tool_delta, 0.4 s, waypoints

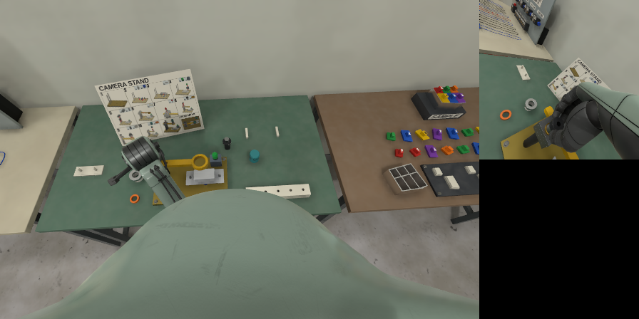R -334 702 368, 0 100 0, -59 0 81, 23, tips 19 34 148, 31 75 150, 8 76 150, -13 49 74. Base. Camera 942, 0 87 49, 100 0 0

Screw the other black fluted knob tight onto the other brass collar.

R500500500500499553485t505523493i498489497m499487494r500501495 B500500500
